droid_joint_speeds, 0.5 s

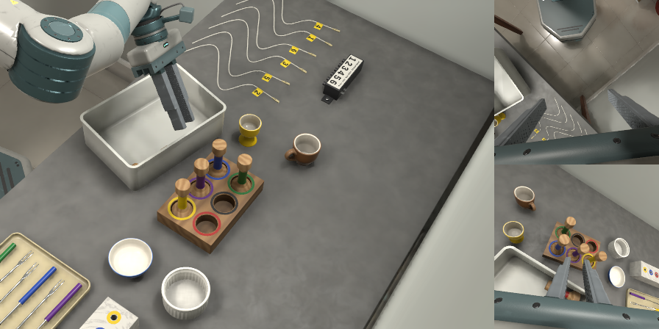R joints 75 55 -102 110 -134 97 104, 571 -472 175, 17 -59 -79, -70 -63 32, 25. L joints 109 13 -116 97 107 -67 76, 585 5 322, 0 0 -100, 0 100 0, 128. Torso joints 864. Camera 271 -1283 1182, 30 53 -80, 92 -38 9

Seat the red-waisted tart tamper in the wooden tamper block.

[0.11, -0.22, 0.04, -0.53, 0.79, 0.02, -1.40, 0.81, 0.00, 0.00, 0.00, 0.00, 0.00, 0.00, 0.00, 0.00, 0.000]
